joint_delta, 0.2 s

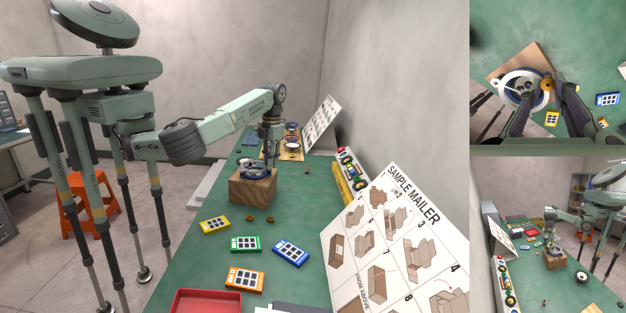R joints 26 105 -75 102 -72 101 15, 646 218 161, 0 -1 -100, 91 -42 0, 24. Torso joints 611. Base. Camera 947 -542 533, -47 79 -40, 87 50 -2

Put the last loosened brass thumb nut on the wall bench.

R502504501500504495230494 T499 B500500500
